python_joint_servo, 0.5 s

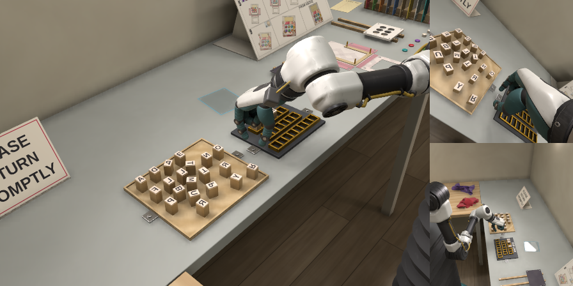R joints -4 9 101 -24 -80 64, 382 -366 63, 0 0 -100, 49 -87 0, 14, tips 15 26 124, 15 68 126, 6 43 73, -10 40 65, -22 40 58. Torso joints 456. Base. Camera 737 274 604, -31 -74 -60, -91 41 -3
arm.servo_j([-0.072, 0.154, 1.763, -0.420, -1.389, 1.109])
arm.gripper.move(0.014)
arm.move_thumb(0.015, 0.026, 0.124)
arm.move_index(0.015, 0.068, 0.126)
arm.move_middle(0.006, 0.043, 0.073)
arm.move_ring(-0.010, 0.040, 0.065)
arm.move_little(-0.022, 0.040, 0.058)
torso.move(0.456)
base.move(0.000, 0.000, 0.000)

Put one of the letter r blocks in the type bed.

arm.servo_j([-0.001, 0.006, 1.681, -0.534, -1.322, 1.019])
arm.move_thumb(0.016, 0.026, 0.124)
arm.move_middle(0.007, 0.044, 0.074)
arm.move_little(-0.021, 0.039, 0.059)
base.move(0.000, 0.000, 0.001)
